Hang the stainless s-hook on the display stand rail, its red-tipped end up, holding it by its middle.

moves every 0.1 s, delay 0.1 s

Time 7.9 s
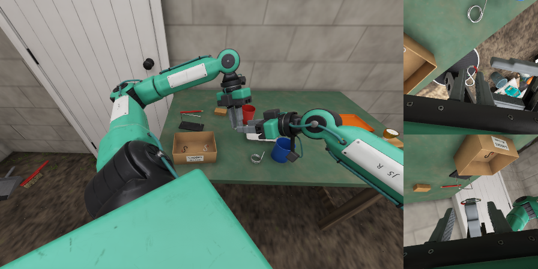C543 R536589355436551557428485432056e615568241 L533592357521589459566456439016e434574376

R496504502499500500500
R492507504
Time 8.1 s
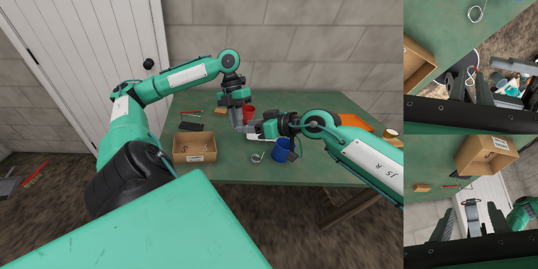C543 R535589355436551557428485432056e614568241 L533592357521589459566456439016e434574376

R490508506
R491507506
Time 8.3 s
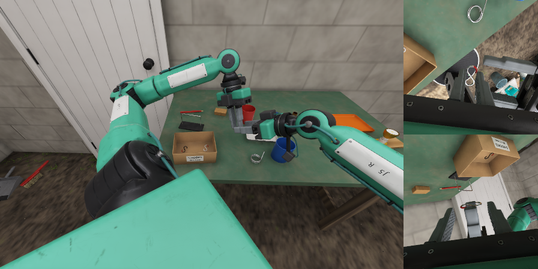C543 R533591356436552556428485432056e613568243 L533592357521589459566456439016e434574376

R494504504
R496501501
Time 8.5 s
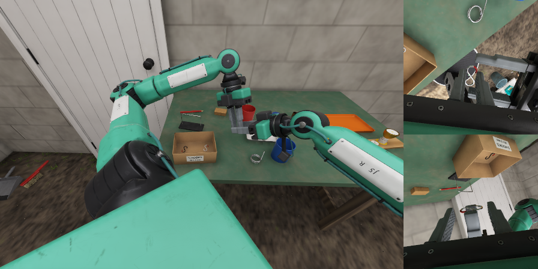C543 R532593358436552556428484432056e611569244 L533592357521589459566456439016e434574376

hold
hold
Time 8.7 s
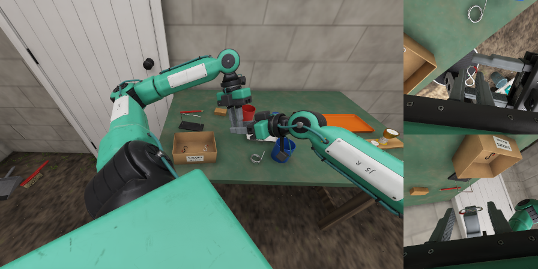C543 R531593358436552556428485432056e611570245 L533592357521589459566456439016e434574376

R500499498500500500480
hold
hold
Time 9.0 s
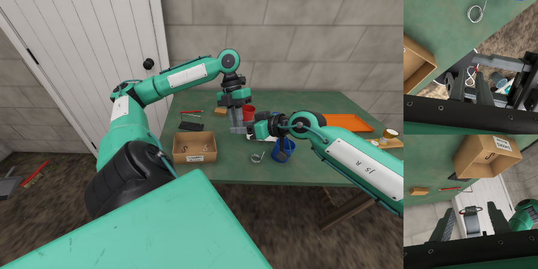C543 R531593358436552556428485432052e611570245 L533592357521589459566456439016e434574376

hold
hold
R500498499500500500495
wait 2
